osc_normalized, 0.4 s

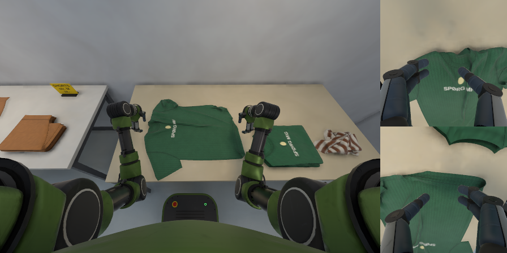R 535 -314 932, 0 -1 -100, -97 -24 0, 54, tips 0 -36 145, 12 35 147, -12 35 147. L 543 299 930, 1 0 -100, 97 -22 1, 56, tips 0 37 146, 12 -36 147, -12 -36 147. Base. Head 0 57. Camera 98 7 1606, 54 0 -84, 0 -100 0

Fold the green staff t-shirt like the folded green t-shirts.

[0.012, -0.017, -0.016, 0.008, 0.000, 0.000, 0.13, 0.000, 0.000, 0.000, 0.000, 0.000, 0.000, 0.000, 0.000, 0.000, 0.016, -0.021, -0.003, 0.004, 0.005, 0.000, 0.12, 0.000, 0.000, 0.000, 0.000, 0.000, 0.000, 0.000, 0.000, 0.000, 0.010, -0.010, 0.000, 0.000, 0.000]
